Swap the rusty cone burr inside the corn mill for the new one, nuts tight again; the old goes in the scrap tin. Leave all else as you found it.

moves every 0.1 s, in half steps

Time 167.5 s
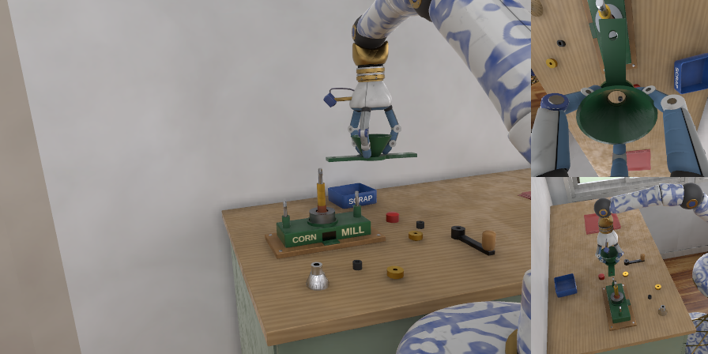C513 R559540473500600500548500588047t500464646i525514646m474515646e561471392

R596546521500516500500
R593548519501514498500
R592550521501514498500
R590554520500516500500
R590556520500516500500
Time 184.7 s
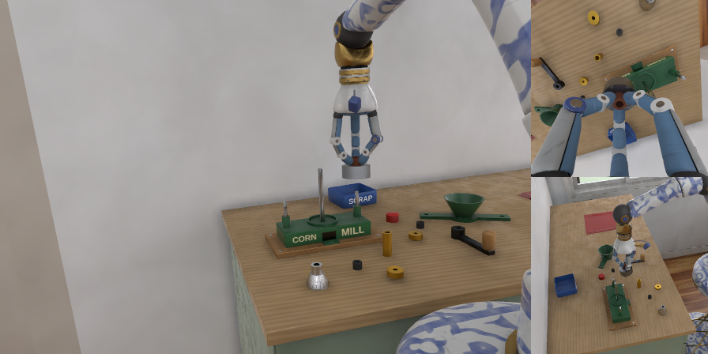C513 R546541453500600501429499570013t500485646i513508646m487507645e565458376

R570556449498548499500i483490489m515491491
R568558452501548498500
R568560452501548498500
R568562452498546499500
R568564454498544499500
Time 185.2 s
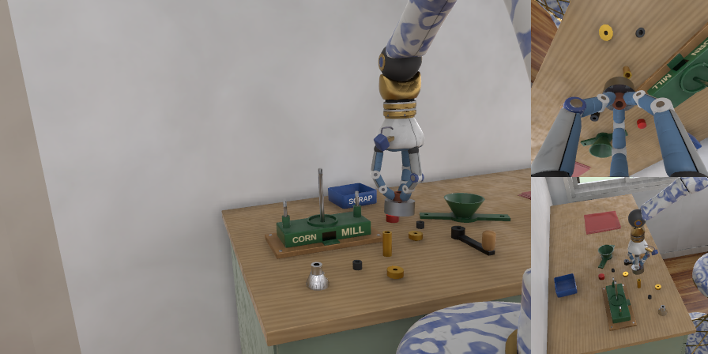C513 R564558440500600501465499594013t500485646i512508646m487507645e569454370

R565564455500544500500
R557564458500544500500
R552562465500540500500
R535550477498534499500
R517534488499526497500
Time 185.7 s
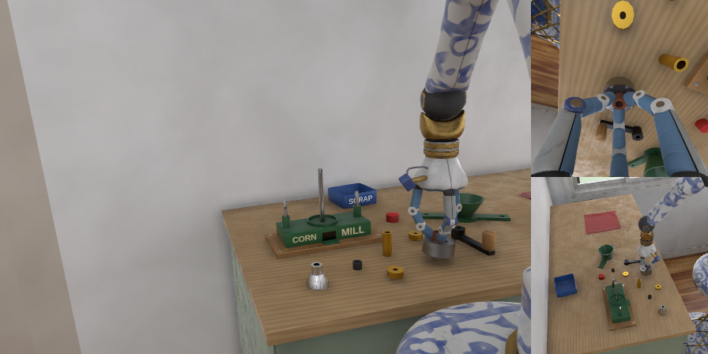C513 R578575431500600500502500600013t500485646i512508646m487507645e572455372

R504522495501514498500
R501516498
R501508498
R500502500500500500500
hold
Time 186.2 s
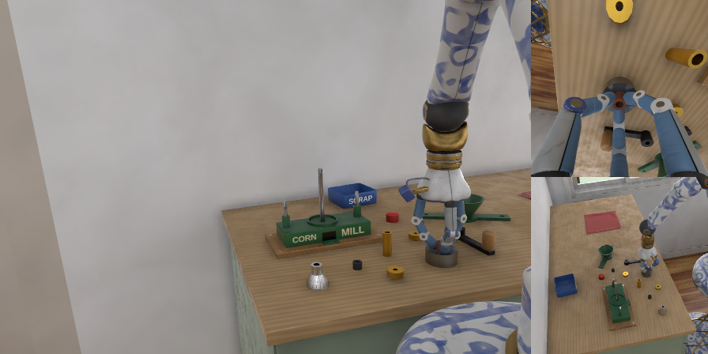C513 R579579430501600501508499600013t500485646i512508646m487507645e571456375

Rt500514493i484489489m516493491
R500502500t500510495i488491493m512494494
Rt500503498i496497498m504498498
Rt500499500i500501500m499500500
R500500500t500499500i501501500m499500500
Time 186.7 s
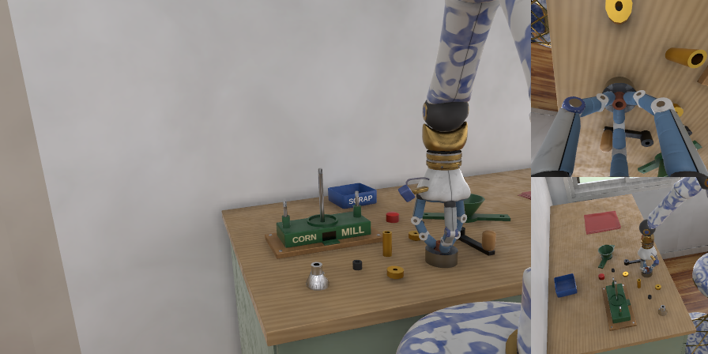C513 R579579430501600501508499600016t500484646i513508646m485508646e571456375

R500500500500502500500t500498500i502501500m499501500
Rt500498500i502501500m498501500
R500498500t500494500i506503500m495503500
R500486500t500486500i513507500m489507500
R500476500500498500500t500483501i516509501m486509501
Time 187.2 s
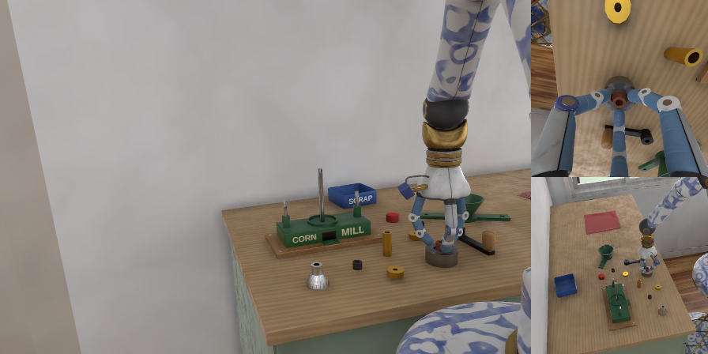C513 R579577430501600501509499600035t500473646i522513646m478512646e571456374

R500474500500500500500t500482501i516509501m484510501
R500480500500504500500t500485500i514508500m485509500
R500490500t500490500m490506500
Ri506503500
R500498500
hold
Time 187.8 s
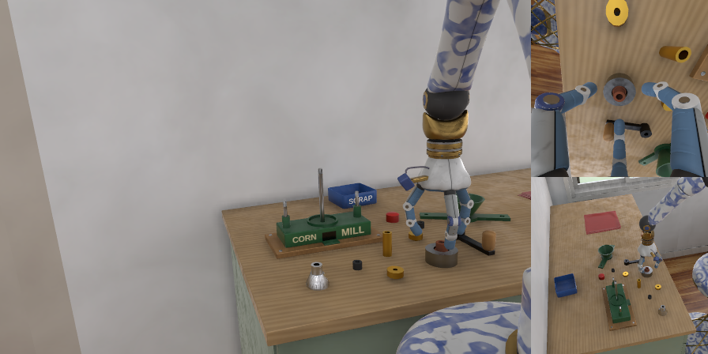C513 R579573430501600501510499599073t500455647i539522647m461522647e571455371

hold
hold
R500516500
R502534501500502500500
R502542501
R500542500
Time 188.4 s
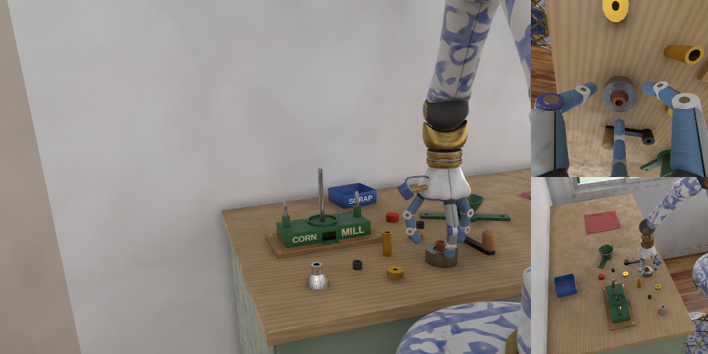C513 R579579430501600500511499599074t500455647i539522647m461522647e571457375

R501532498
R501520498
R501510498
hold
hold
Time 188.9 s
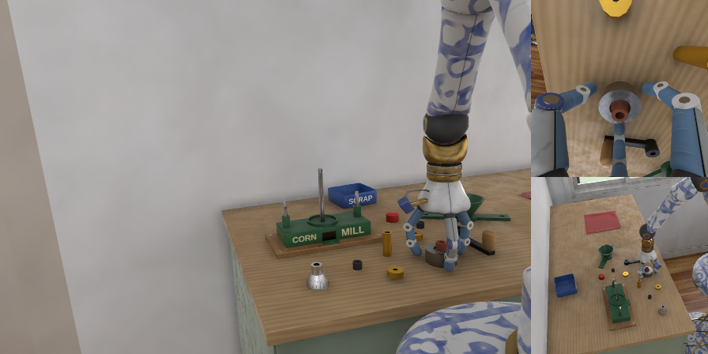C513 R579584430501600501511499599074t500455647i539522647m461522647e571459378

hold
Rt500505500i496498500m504498500
hold
Rt500505500i496497500m504498500
Rt500505500i496497500m504497500
Rt500505500i495497500m504497500
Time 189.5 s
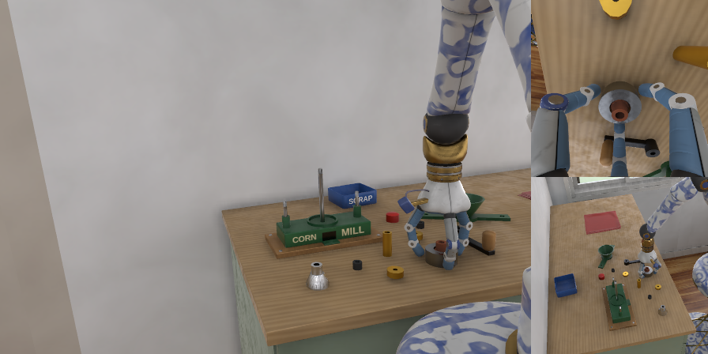C513 R579584430501600501511499599061t500462647i534519647m466519647e571459378

R500500500500502500500t500505500i495498500m504497500
Rt500505500i495498500m505498500
Rt500502500i499500500m505498500
Rt500504499i495497499m504498499
Rt500511496i485492495m513492495
Rt500519493i476486490m522487490
Rt500521492i474485488m525486489
R500496500t500520493
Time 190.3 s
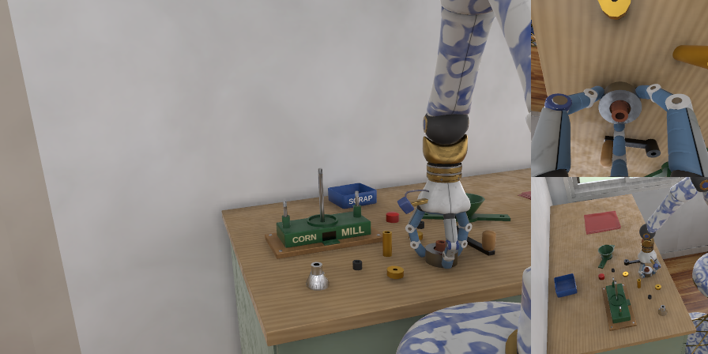C513 R579584430501600501512499599052t500467646i530517646m470517646e571459379

R500482500
R500466500
R500448500
R497438501500498500500
R486444498500492500500
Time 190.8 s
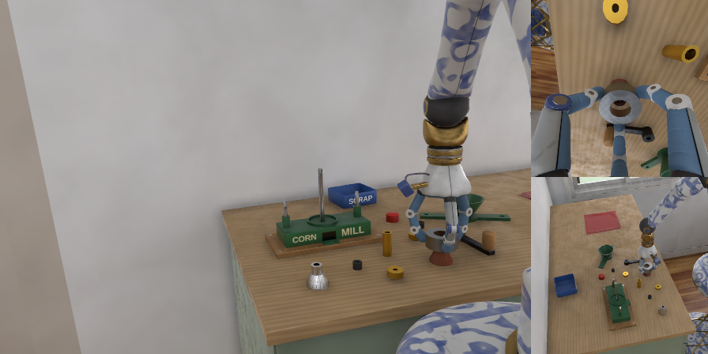C513 R579575430501600501512499599051t500467646i530517646m471517646e571455372

R467456496500484500500
R435466492500478500500
R407470487498474499500
R389478483498474499500
R380482482500472500500
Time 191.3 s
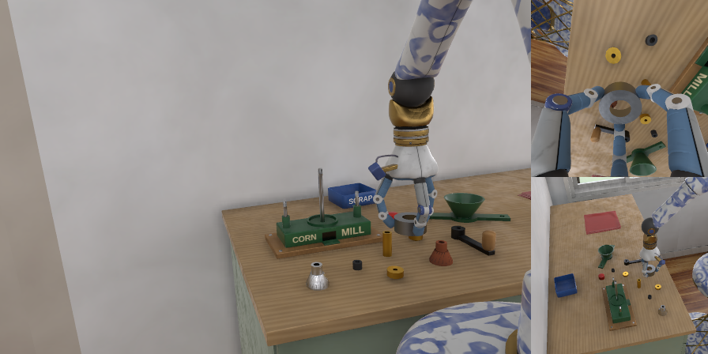C513 R560566428501600501492499600051t500467646i530517646m471517646e567452365

R380486482499472502500
R380490482499472502500
R382496483499472502500
R391500482499472502500
R420506487499474502500
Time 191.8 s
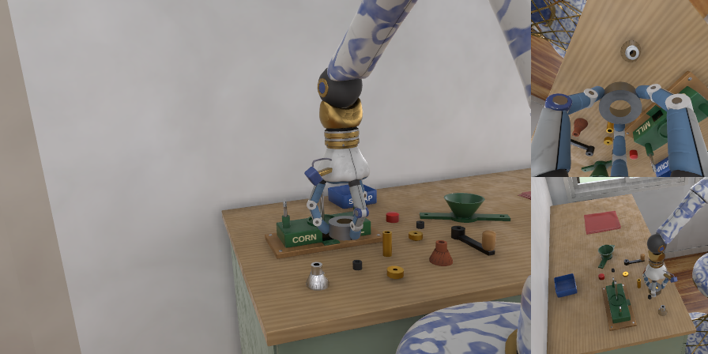C513 R529565423501600500467500594051t500467646i530517646m471517646e558453365

R448510493500478500500
R475508497502486501500
hold
hold
R502496501499500502500
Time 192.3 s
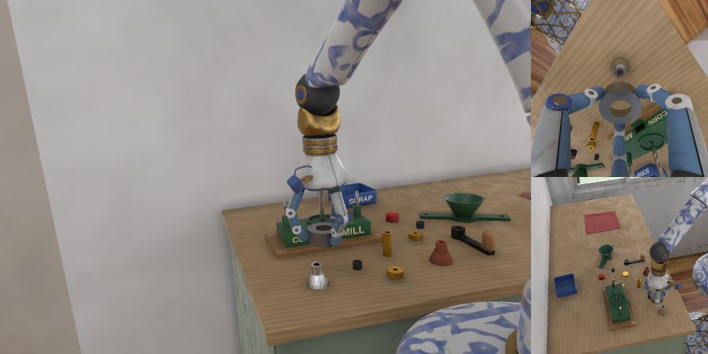C513 R522566422501600501457499590051t500467646i530517646m471517646e555455366

R500498500
hold
R499498497
R492506485
R484514473
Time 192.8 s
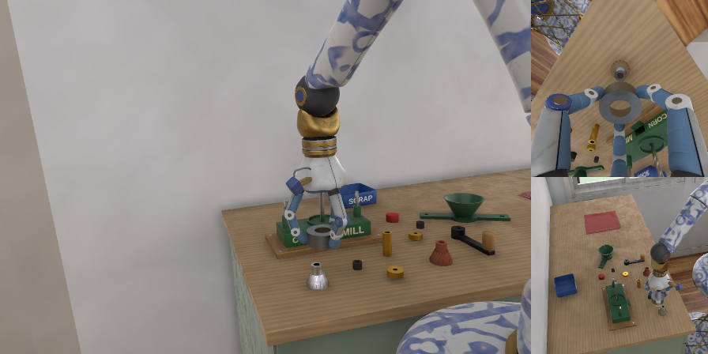C513 R520568420500600501457500590051t500467646i530517646m471517646e555455366

R479524468e480502495
R480532471e476506500
R487542481
R495548491
R501546498
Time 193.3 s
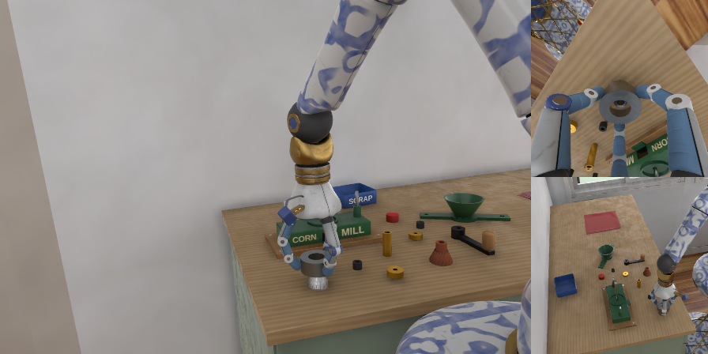C513 R517578415500600501457500590051t500467646i530517646m471517646e550457368

R500540500
R500530500
R500518500
R503508499
hold
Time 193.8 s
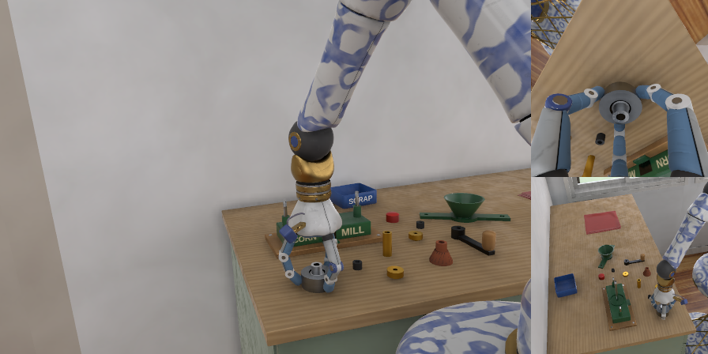C513 R517585415500600501457499590051t500467646i530517646m471517646e547460371

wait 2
R500500500t500510497i486493496m513493496
R500500500500502500500t500501500i499500500m501500500
Rt500499500i501500500m499500500
Rt500499500i501501500m499501500
Rt500498500i501501500m499501500
R500496500t500498500i502501500m498501500
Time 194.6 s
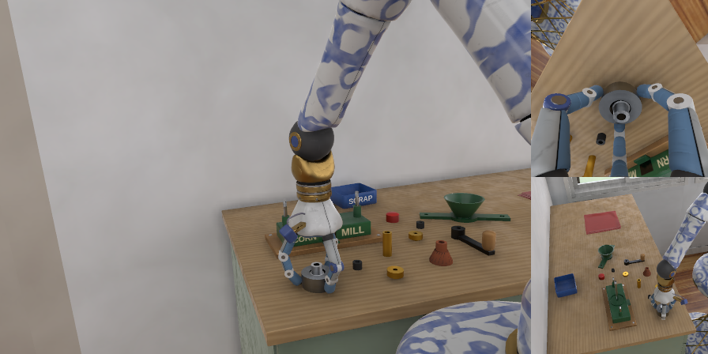C513 R517585415500600501457499590057t500465646i532519647m469518646e547460371

R499482502t500497500i503502500m497502500
R499468502t500497500i502501500m498501500
R499466502
R500472500t500498500m499500500
R500482500
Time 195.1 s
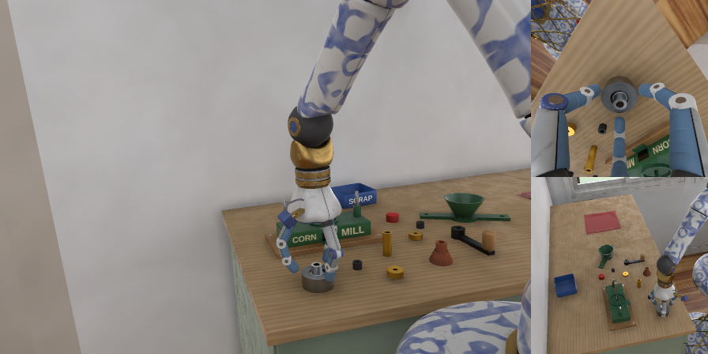C513 R517578415500600501457499591062t500461646i535520647m466520646e549457368

hold
hold
hold
R499500502t500505500i495498500m504498500
hold
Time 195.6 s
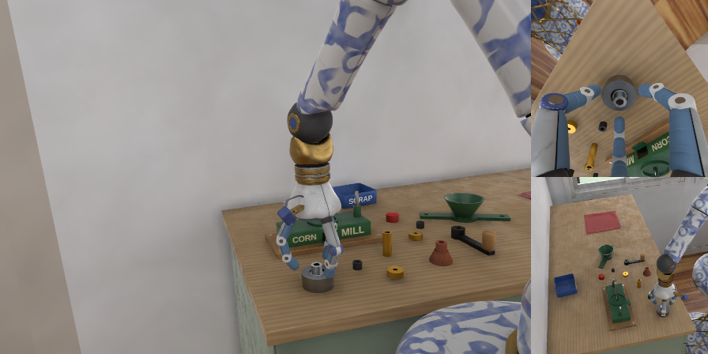C513 R517577416500600501457499591059t500463646i533519647m467519646e550457368

R500502500t500505500i495497500m504498500
R500502500t500505500i496497500m504498500
Rt500505500i496497500m504498500
R500500500500502500500t500505500i496497500m504498500
Rt500505500i496497500m504498500
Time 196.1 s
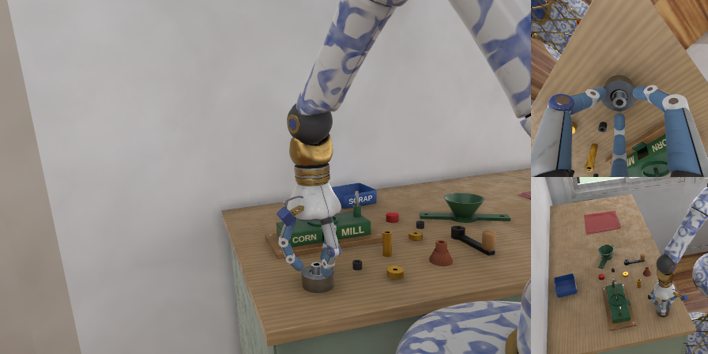C513 R517578416500600501458499591045t500470646i526515647m473516646e549457368

R500502500t500505500i495498500m504498500
Rt500505500i495498500m504498500
R500504500t500505500i495498500m504498500
R500504500500502500500t500505500i496497500m504498500
R502504501t500505500i496497500m504498500
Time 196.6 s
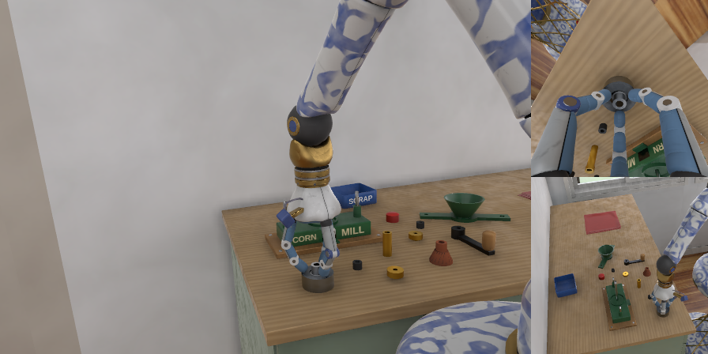C513 R517578416500600501459499591030t500478646i520511647m479513646e549458368

Rt500505500i496497500m504497500
Rt500505500i495498500m504497500
R500502500500502500500t500505500i495498500m504497500
Rt500505500i495498500m504498500
Rt500499500i496497500m504498500
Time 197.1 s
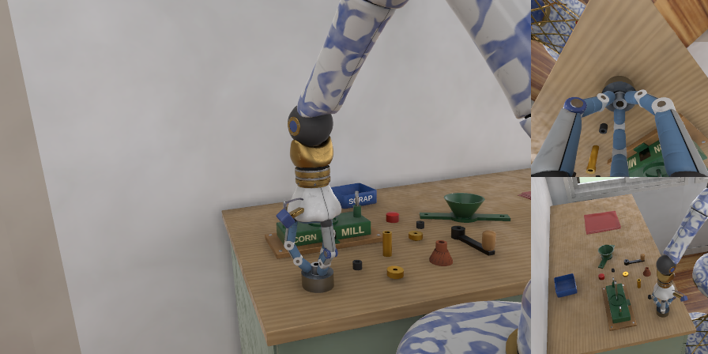C513 R517578416500600501460499592018t500484647i514509647m484509647e549458369

R500502500i500499500m504498500
Rm504498500
Rt500504498i496497498m503498498
Rt500511496i487492494m511494494
Rt500517492i480488487m518490488
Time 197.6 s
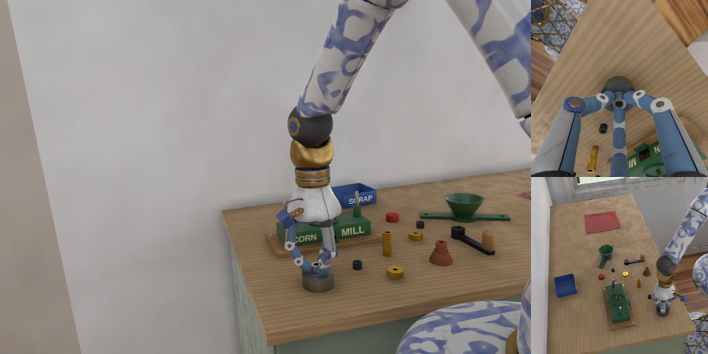C513 R517579416500600501460499592014t500484646i513508646m487507646e549458369

Rt500518491i478487486m521489486
R500500500t500513493i483489489m517491490
R500490500t500511495i485491491m514493492
R501476503500496500500
R501456512500486500500
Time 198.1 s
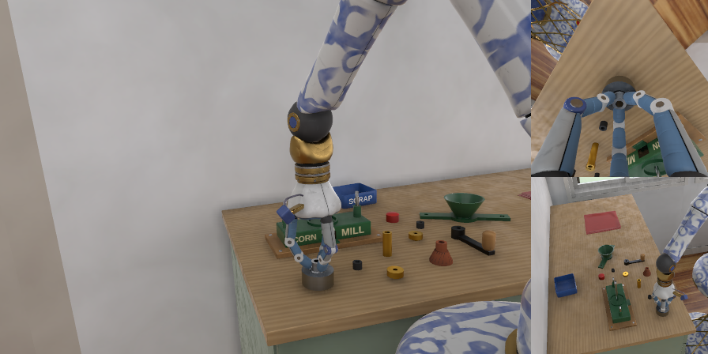C513 R517576416500600501458500591014t500485646i512508646m487507646e550457368

R502438523500478500500t500513493i483489489m516492490
R506422538500474500500t500515492i481488488m518492489
R510416553500472500500t500517491i479487486m520491487
R511420562500472500500
R511424567500470500500m520491488
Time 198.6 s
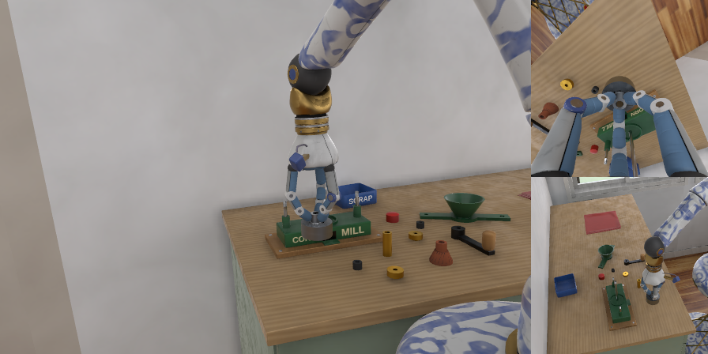C513 R519556429500600500437500578013t500485646i512508646m487507645e555455367

R512426569500470500500
R513430572500470500500
R514434575500470500500
R513436577501468498500
R514438579503470499500
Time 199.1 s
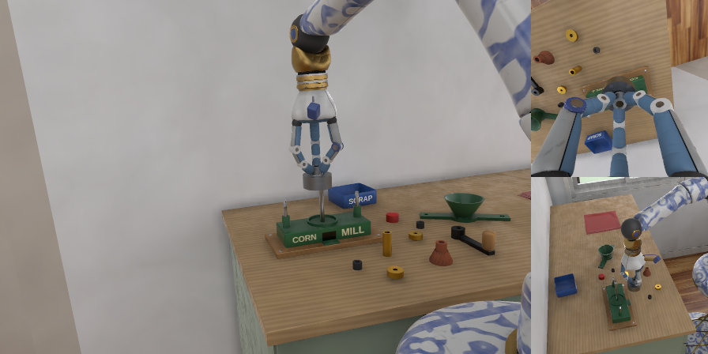C513 R522539448501600500417501556013t500485646i512508646m487507645e557459375

R514442579502470501500
R516452580502472501500
R514466575500472500500m521492488
R510490555500474500500
R505508531502476501500
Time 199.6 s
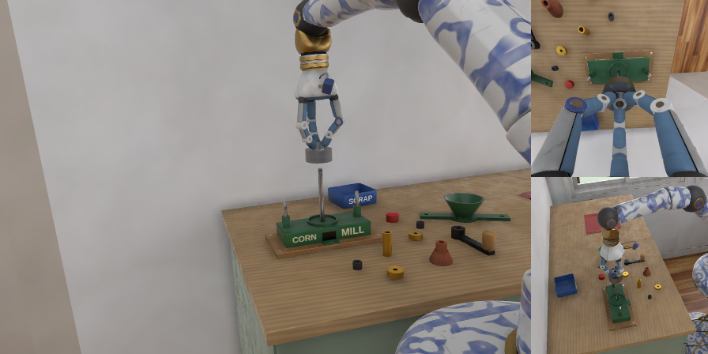C513 R526531466501600500406501534013t500486646i512508646m488507646e556471390

R501508512502486501500
R501502503
hold
R500496500502500501500
hold
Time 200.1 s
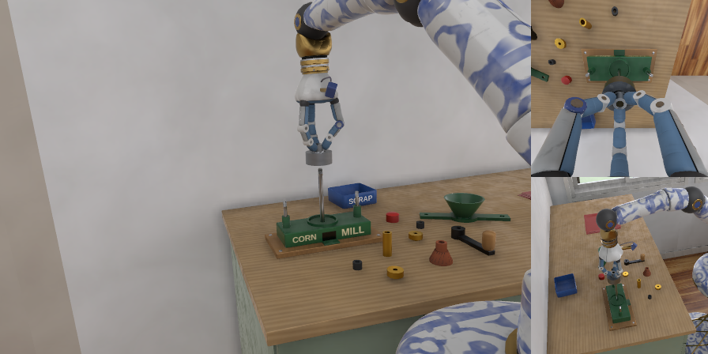C513 R526533467500600501405500530013t500486646i513508646m488507646e556472391

hold
R501496498
R501498498
R504508497496500500500i478486485m521493488
R504516497493500501500
R503516499
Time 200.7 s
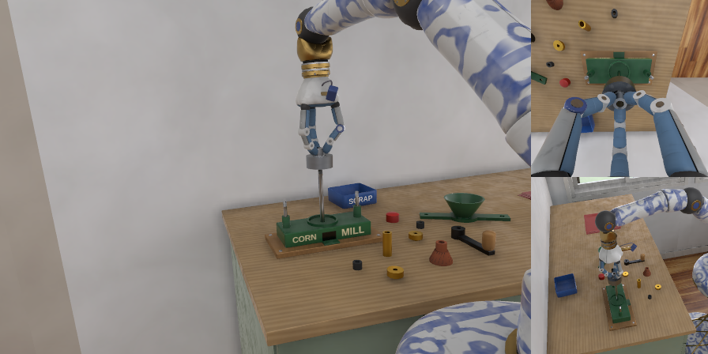C513 R526535467500600498405501530013t500486646i513508646m488508646e556473392

R501512498
R502508496
R501506498
hold
R500500500
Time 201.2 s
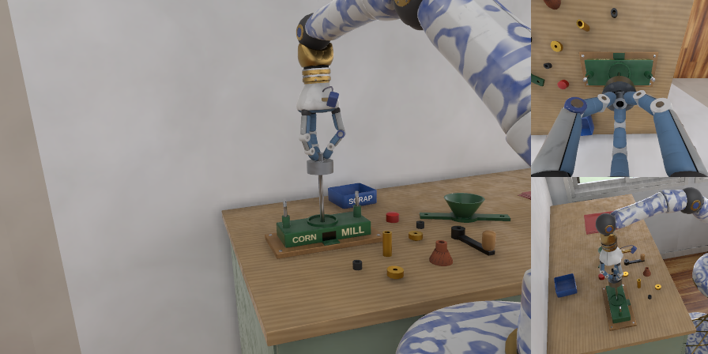C513 R526538466500600498405501530013t500486646i513508647m488508646e556473392

hold
hold
R501502498
R501508498
R501510498
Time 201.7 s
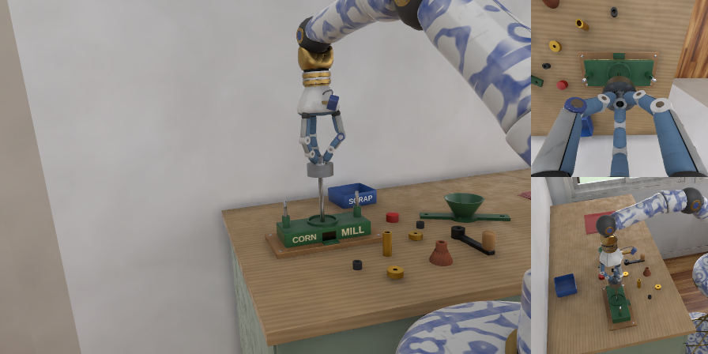C513 R526540466500600498405501530013t500486646i513508647m488508646e556473392

R500510500
hold
hold
R501496498t500515492m520493489
Ri477487484
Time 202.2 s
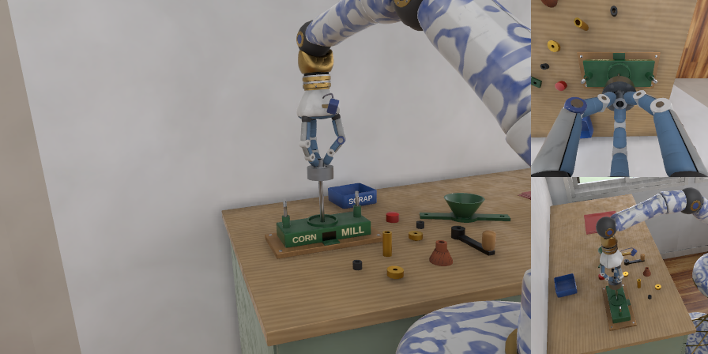C513 R526541466500600498405501530013t500486646i513508647m488508646e556473392

hold
R500500500
R501520498
R501542498
R500558500
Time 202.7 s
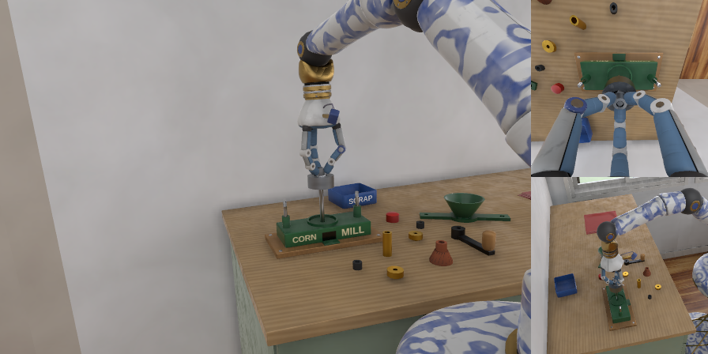C513 R526548466500600497405501530013t500486646i512508646m488508646e556473393

R500566500
R500570500
R501566498
R501552498
R501532498
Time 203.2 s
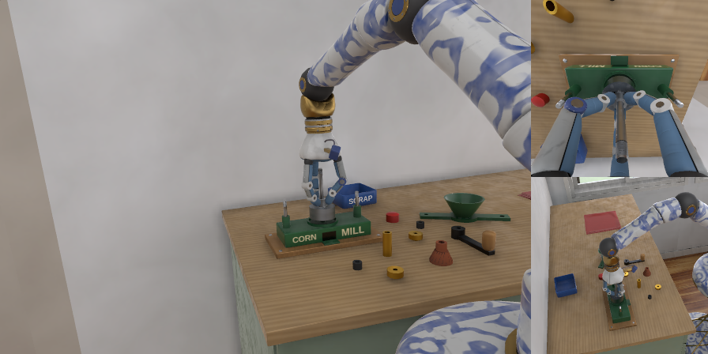C513 R526565466500600497405501530013t500486646i512508646m488508646e556477396

R500520500
R500514500
R500508500
hold
hold
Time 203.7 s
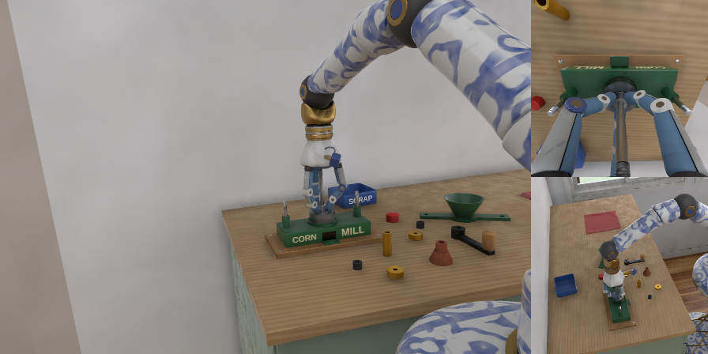C513 R526567467500600498405501530013t500486646i513509647m488508646e555478397

hold
R501502498t500508496i487493493m511497495
Rt500501500i499500500m500500501
R500500500t500499500i501500500m499500500
Rt500498500i501500500m499501500
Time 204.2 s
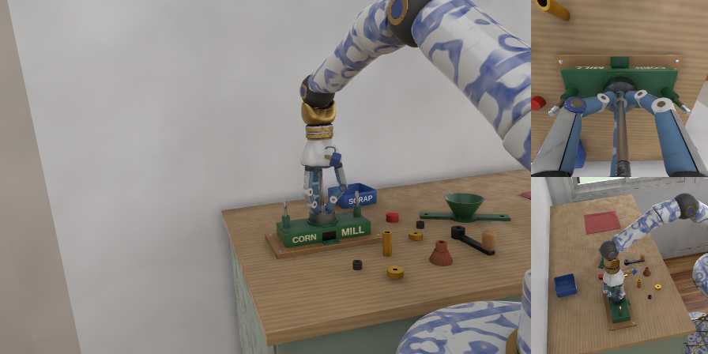C513 R527567466500600498405501530016t500484646i515509647m487508646e556478397

R498502499500502500500t500498499i501501499m498501499
R500498500t500498500i502501500m497502500
R500478500t500494500i506503500m494504500
R500454500500498500500m494503501
R501426498i503501500m496502501
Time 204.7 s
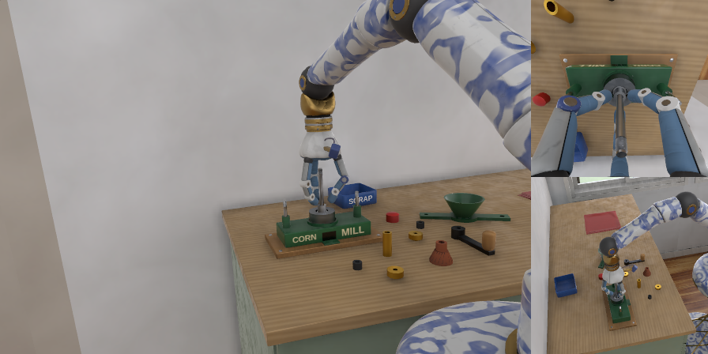C513 R526561466500600498405501530028t500478646i519512647m481511646e556477396

R500408500
R500406500
R503418499
R511442490498502499500t500500501
R525466479501504498500
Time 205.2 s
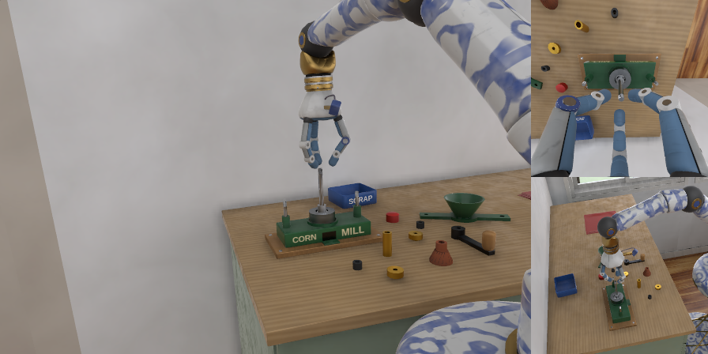C513 R528541465500600498405501531030t500477647i520512647m480512647e557472392

R546490462501506498500
R566510444501506498500
R575530433502506501500
R576544432502506501500
R572558436501508498500
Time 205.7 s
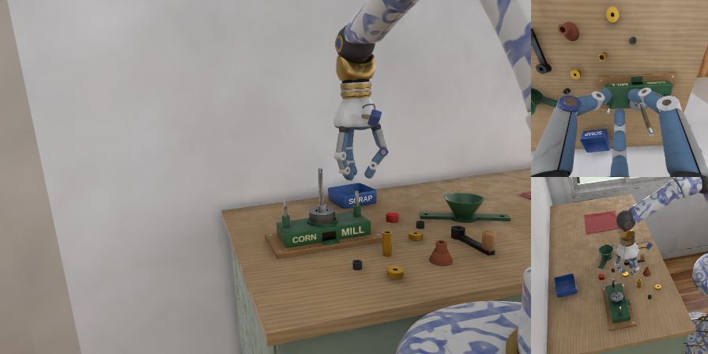C513 R545547450500600500407500536030t500477647i520512647m480512647e566458377

R566572444501508498500
R552578456501506498500
R535576468500506500500
R518562484500506500500
R507542494500506500500
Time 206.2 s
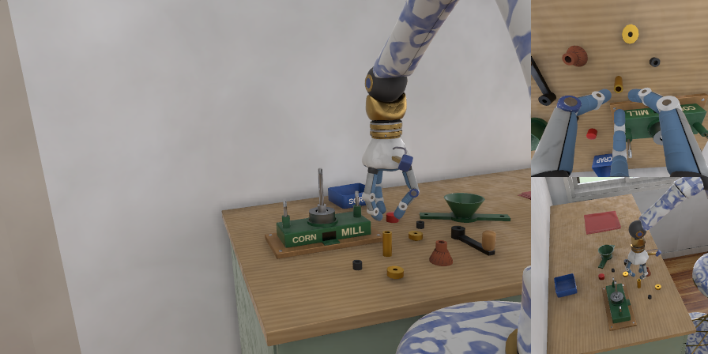C513 R555566441500600501409500542030t500477647i520512647m480512647e569456375

R501520498
hold
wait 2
R500500500
R500510500
R502530501
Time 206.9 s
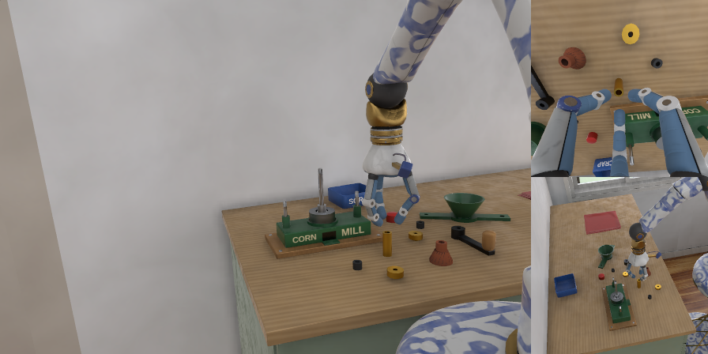C513 R555568441500600501410500543030t500477647i520512647m480512647e569457376

R502546501
R502554501
R501548498
R501534498
R501518498
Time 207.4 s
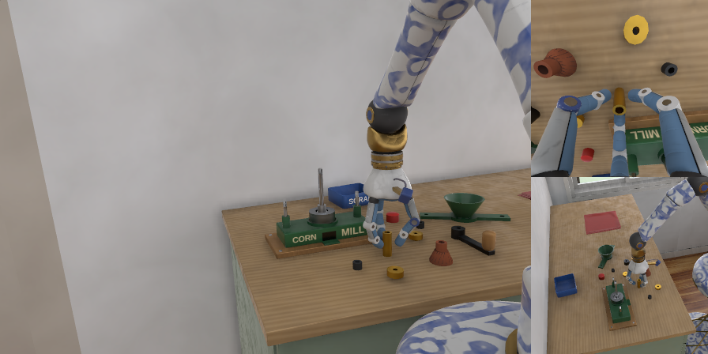C513 R556580441500600501409500543030t500477647i520512647m480512647e568462383

R500506500
hold
hold
Rt500506500i496497500m505497500
hold
R500500500500502500500t500506500i495497500m505497500
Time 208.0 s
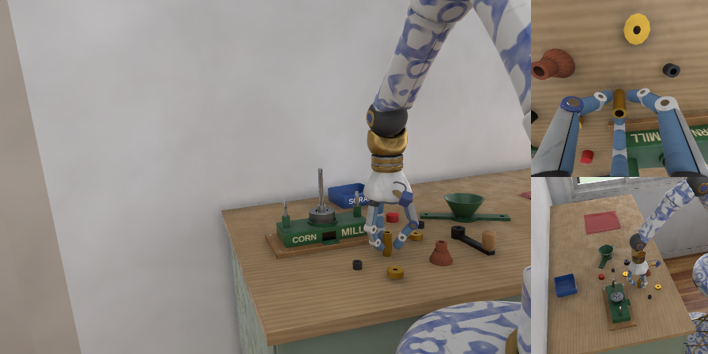C513 R556581441500600501409500543022t500482647i517510647m483510647e568462383

Rt500506500i495497500m505497500
Rt500506500i495497500m505497500
Rt500506500i495497500m505497500
Rt500503498i496498498m504497498
Rt500507495i491495494m509494494
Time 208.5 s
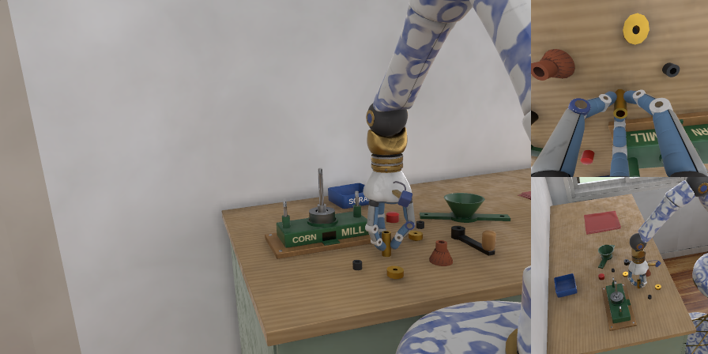C513 R556581441500600501410500543014t500487648i514508648m487508648e568462383

Rt500511493i486492490m514491490
Ri486492491m514492491
R500496500i486492492
R500484500
R496468503500498500500
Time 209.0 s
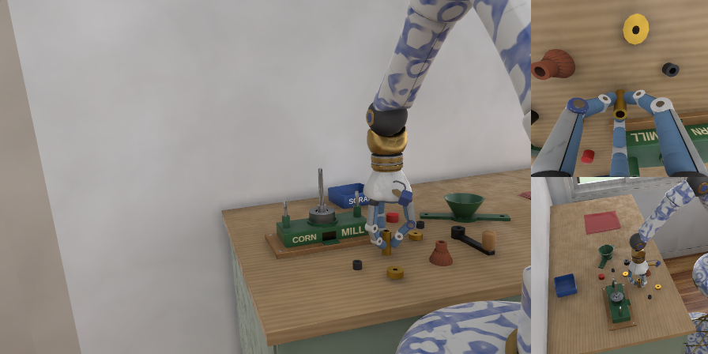C513 R556580441500600501410500543012t500487646i513507646m488507646e568462382

R489446510500496500500
R478428519498494499500
R464414530498494499500
R453406540500494500500
R446406545500494500500
